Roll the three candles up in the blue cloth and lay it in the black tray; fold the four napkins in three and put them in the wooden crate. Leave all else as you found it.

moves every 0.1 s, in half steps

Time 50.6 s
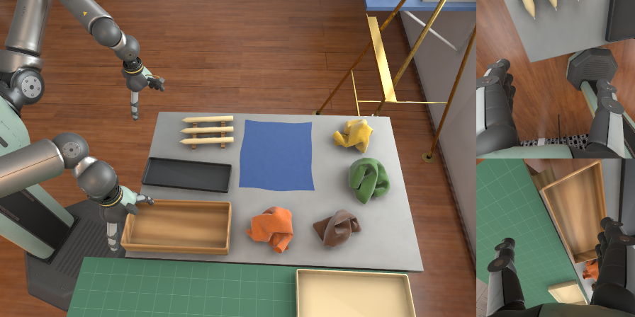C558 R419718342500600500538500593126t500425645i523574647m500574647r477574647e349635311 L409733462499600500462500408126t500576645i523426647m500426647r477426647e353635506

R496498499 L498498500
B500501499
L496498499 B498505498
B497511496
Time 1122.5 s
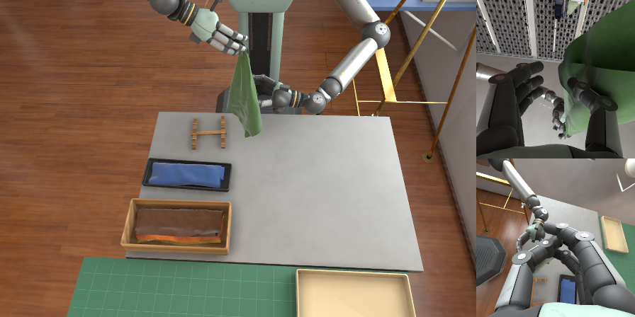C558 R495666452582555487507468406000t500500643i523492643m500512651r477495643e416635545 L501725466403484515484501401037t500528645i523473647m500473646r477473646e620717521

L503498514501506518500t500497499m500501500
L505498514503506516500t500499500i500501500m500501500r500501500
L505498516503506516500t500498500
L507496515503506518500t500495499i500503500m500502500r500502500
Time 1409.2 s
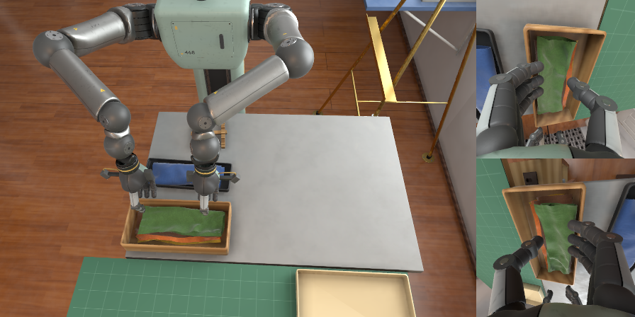C558 R418742369506597476506523597039t500471645i523527647m500527646r477528646e370656443 L466742367491597478494477403037t500528645i523473647m500473647r477473647e530656426

R495472512496500498500t500496500i500504500m500504500r500504500 L511472511496500502500t500504500i500496500m500496500r500496500
R495472512496500498500t500499500i500501500m500501500r500501500 L511474511496500502500t500501500i500499500m500499500r500499500
R491474515496500498500t500495500i500504500m500504500r500504500 L515472513496500502500t500504500i500496500m500496500r500496500
R487476519t500499500i500501500m500501500r500501500 L519474515496500502500t500501500i500499500m500499500r500499500
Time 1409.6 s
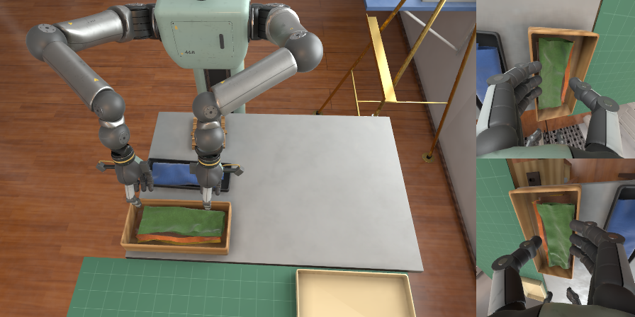C558 R416736371507596473506526596044t500468645i523530647m500530647r477530646e365654446 L469736369489596475494474404042t500531645i523470647m500470647r477470647e536653428

R483474521496500498500t500496500i500504500m500504500r500504500 L523476519t500504500i500496500m500496500r500496500
R482476525496498498500t500499500i500501500m500501500r500501500 L528476522496502502500t500501500i500499500m500499500r500499500
R478478528496498498500t500495500i500504500m500504500r500504500 L532478524496502502500t500505500i500496500m500496500r500496500
R476478530496500498500t500498500i500501500m500501500r500501500 L536480524496500502500t500501500i500499500m500499500r500499500
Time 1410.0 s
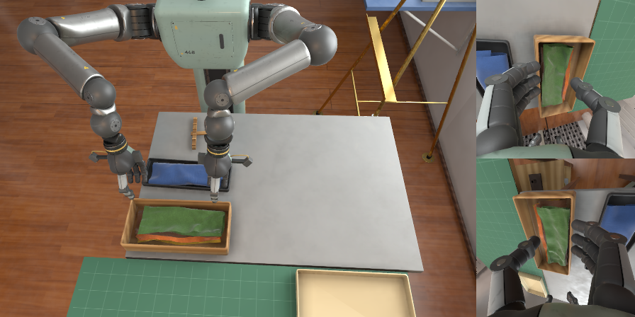C558 R412731376508595470506529595050t500466645i523533647m500533646r477533646e359652452 L475731373488595472494471404048t500533645i523468647m500468647r477468647e545651431

R474478532496500498500t500495500i500504500m500504500r500504500 L538480526496500502500t500504500i500496500m500496500r500496500
R474478532t500499500i500501500m500501500r500501500 L538480528t500501500i500499500m500499500r500499500
R474480532496500498500t500496500i500505500m500505500r500504500 L538478528498502502500t500505500i500496500m500496500r500496500
R474480530496500498500t500499500i500502500m500502500r500502500 L538478526496502502500t500502500i500499500m500499500r500499500e544492525
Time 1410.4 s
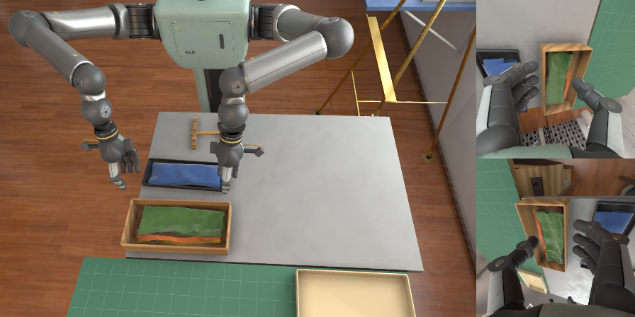C558 R406727383510594467506532594055t500463645i523536647m500536646r477535646e350652459 L483727378486594470494469405053t500536645i523465647m500465647r477465647e555649436

R472478532496498498500t500495500i500505500m500505500r500505500 L538480526496500502500t500505500i500496500m500496500r500496500e544492525
R474478532496498498500t500498500i500501500m500501500r500501500 L538480526496500502500t500501500i500499500m500499500r500499500e542496525
R474478530t500495500i500504500m500504500r500504500 L538480526496500502500t500504500i500496500m500496500r500496500
R474480530496500498500t500498500i500501500m500501500r500501500 L538480528496500502500t500501500i500499500m500499500r500499500
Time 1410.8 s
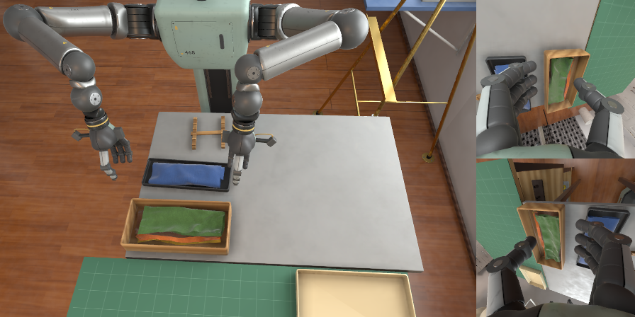C558 R401723388511593465506534594060t500460645i523538647m500538646r477538646e343653468 L490724383484593467494466406057t500538645i523463647m500463647r477463647e565648442

R474478530t500495500i500505500m500504500r500505500e474500536 L538478526t500505500i500496500m500495500r500496500
R474480532496500500500t500499500i500502500m500501500r500502500e476500536 L536478526498502502500t500502500i500499500m500499500r500499500
R474478532496498498500t500496500i500504500m500505500r500505500e476506536 L536478528496502502500t500505500i500496500m500496500r500496500
R474478532496498498500t500498500i500501500m500502500r500501500e474510538 L538480528496500502500t500501500i500498500m500499500r500499500
